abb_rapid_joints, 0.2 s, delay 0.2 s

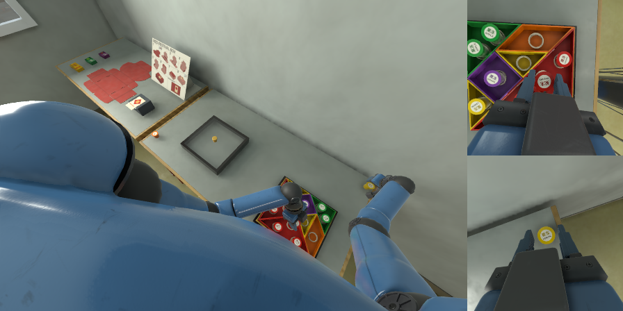R joints 31 33 51 4 -54 -8, 649 -538 63, 46 -21 -86, -41 -91 0, 50. L joints -52 7 97 26 -89 -59, 279 -197 97, -20 -46 -87, -91 41 0, 40. Torso joints 722. Base. Camera 91 29 850, 45 20 -87, 41 -91 0
T_ROB_R: MoveAbsJ [30.7,33.3,51.2,4.0,-54.5,-7.9], vmax, fine, tool0;
T_ROB_R: g_MoveTo 50.4;
T_ROB_L: MoveAbsJ [-52.0,6.7,97.3,26.1,-89.0,-59.3], vmax, fine, tool0;
T_ROB_L: g_MoveTo 39.8;
Set_torso [721.7];
Set_base [0.0,0.0,0.0];

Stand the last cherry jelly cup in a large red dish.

T_ROB_R: MoveAbsJ [30.7,33.1,51.5,3.9,-54.6,-7.7], vmax, fine, tool0;
T_ROB_L: MoveAbsJ [-51.9,6.6,97.4,26.2,-89.0,-59.4], vmax, fine, tool0;
T_ROB_L: g_MoveTo 37.8;
